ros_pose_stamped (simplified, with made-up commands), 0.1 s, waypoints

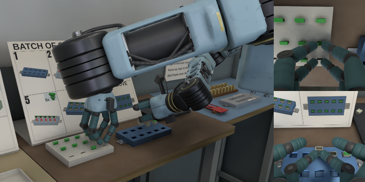R 410 -61 68, 82 -24 -52, -29 -96 0, 37, tips 19 -26 111, 19 27 111, -19 8 128, -19 -9 129. L 452 104 36, 0 0 -100, -28 -96 0, 5, tips 19 11 132, 19 -11 131, -19 -10 131, -19 10 131. Base. Camera 2 727 394, 46 -84 -27, -86 -50 8
right_pose: {position: {x: 0.4099, y: -0.0611, z: 0.0680}, orientation: {x: 0.864, y: -0.128, z: 0.482, w: 0.070}}
right_gripper: {position: 0.0369}
right_thumb: {thumb_x: 0.0186, thumb_y: -0.0265, thumb_z: 0.1108}
right_index: {index_x: 0.0186, index_y: 0.0266, index_z: 0.1109}
right_middle: {middle_x: -0.0186, middle_y: 0.0075, middle_z: 0.1285}
right_ring: {ring_x: -0.0186, ring_y: -0.0085, ring_z: 0.1288}
left_pose: {position: {x: 0.4521, y: 0.1042, z: 0.0360}, orientation: {x: -0.990, y: 0.144, z: 0.000, w: 0.002}}
left_gripper: {position: 0.0050}
left_thumb: {thumb_x: 0.0186, thumb_y: 0.0105, thumb_z: 0.1316}
left_index: {index_x: 0.0186, index_y: -0.0107, index_z: 0.1313}
left_middle: {middle_x: -0.0186, middle_y: -0.0103, middle_z: 0.1310}
left_ring: {ring_x: -0.0186, ring_y: 0.0103, ring_z: 0.1311}
base: {forward: 0.0000, left: 0.0000, turn_left: 0.000}

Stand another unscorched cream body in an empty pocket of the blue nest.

right_pose: {position: {x: 0.4108, y: -0.0618, z: 0.0611}, orientation: {x: 0.871, y: -0.128, z: 0.470, w: 0.070}}
right_gripper: {position: 0.0365}
right_thumb: {thumb_x: 0.0186, thumb_y: -0.0262, thumb_z: 0.1106}
right_index: {index_x: 0.0186, index_y: 0.0261, index_z: 0.1102}
right_middle: {middle_x: -0.0186, middle_y: 0.0029, middle_z: 0.1265}
right_ring: {ring_x: -0.0186, ring_y: -0.0042, ring_z: 0.1268}
left_pose: {position: {x: 0.4521, y: 0.1037, z: 0.0369}, orientation: {x: -0.990, y: 0.139, z: -0.001, w: 0.001}}
left_gripper: {position: 0.0054}
left_thumb: {thumb_x: 0.0185, thumb_y: 0.0109, thumb_z: 0.1313}
left_index: {index_x: 0.0186, index_y: -0.0106, index_z: 0.1313}
left_middle: {middle_x: -0.0186, middle_y: -0.0106, middle_z: 0.1311}
left_ring: {ring_x: -0.0186, ring_y: 0.0102, ring_z: 0.1313}
base: {forward: 0.0001, left: 0.0000, turn_left: 0.001}
